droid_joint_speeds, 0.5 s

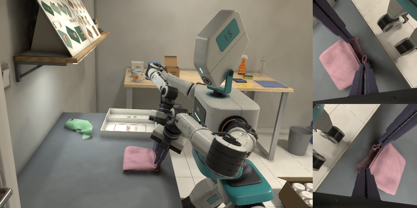R joints 110 29 -92 133 90 -69 -11, 323 5 46, 22 32 -92, 84 41 35, 3. L joints 118 59 -102 142 99 -65 -35, 324 115 47, 20 -35 -92, -85 40 -33, 4. Torso joints 194. Base. Camera 451 1064 632, -10 -94 -33, -99 9 5

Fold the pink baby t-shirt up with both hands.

[-0.03, -0.01, -0.04, 0.01, -0.07, 0.02, 0.03, 0.97, -0.04, -0.03, -0.03, 0.02, -0.08, 0.03, 0.05, 0.97, 0.000, 0.000, 0.000, 0.000]
